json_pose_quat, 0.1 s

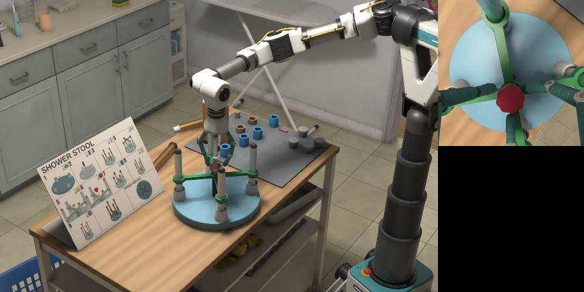R 652 -313 161, 0 0 -100, -42 91 0, 50, tips 0 -31 200, 28 16 199, -27 16 200. Base. Camera 1615 1197 1383, -46 -71 -54, -84 54 0
{"arm": {"position": [0.652, -0.313, 0.161], "rotation": [0.002, -0.216, 0.976, -0.001], "gripper": 0.050, "thumb": [0.000, -0.031, 0.200], "index": [0.028, 0.016, 0.199], "middle": [-0.027, 0.016, 0.200]}, "base": [0.000, 0.000, 0.000]}

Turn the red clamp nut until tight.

{"arm": {"position": [0.653, -0.313, 0.162], "rotation": [-0.002, -0.492, 0.871, -0.003], "middle": [-0.027, 0.015, 0.199]}}
